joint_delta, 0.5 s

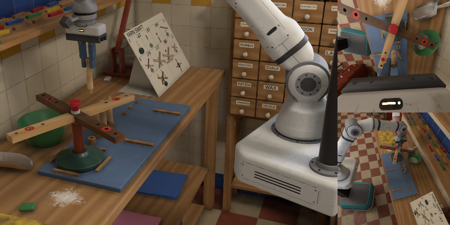R joints -25 36 72 0 71 98, 632 269 1107, 0 0 -100, 96 30 0, 16. Torso joints 543. Base. Camera -372 1139 1539, 57 -71 -41, -78 -62 -1

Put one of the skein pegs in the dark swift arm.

R406416659501427593485 B500500500
